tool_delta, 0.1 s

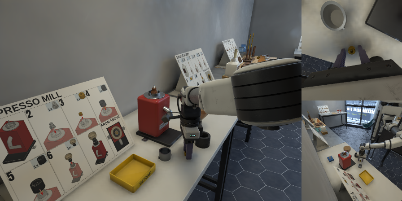R 133 457 606, 0 100 0, -1 0 100, 38. Camera 471, 0 38 93, 100 1 0

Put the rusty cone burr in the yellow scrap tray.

R500500476499501502500
